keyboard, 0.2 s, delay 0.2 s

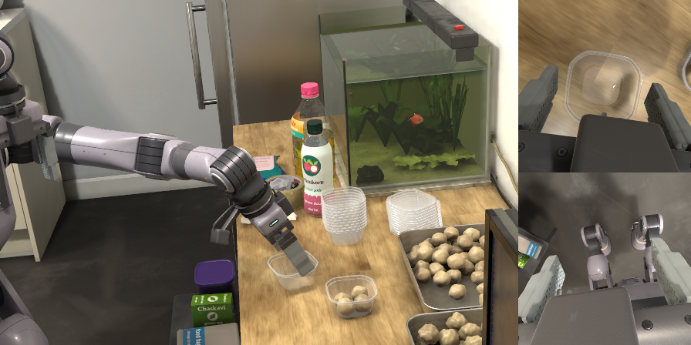R -411 463 1102, 0 100 0, -67 0 -74, 94. L -5 692 1218, 41 90 16, 38 -1 -93, 94. Camera 748, -4 40 92, 100 9 0

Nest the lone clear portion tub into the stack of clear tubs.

L> a1 s1 x16
